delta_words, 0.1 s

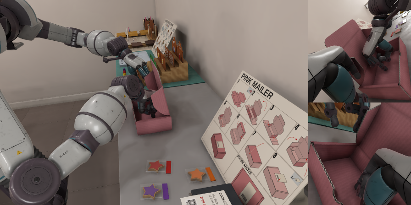R -51 550 971, 10 99 12, 70 -15 70, 0, tips 30 54 100, 26 60 154, 8 54 93. L -83 454 1112, 34 93 -18, -61 36 71, 25, tips 21 -26 153, 22 -89 155, 8 -54 93. Base. Camera 571, -4 45 89, 100 9 0

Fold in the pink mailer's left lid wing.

R left 1 down 16 tipnear 1 tipleft 1t500500500i499503501m500500500 L right 21 down 2 near 26 tipaway 4 ccw 4 tipright 6 open 1t500500500i499499500m500500500 B500500500
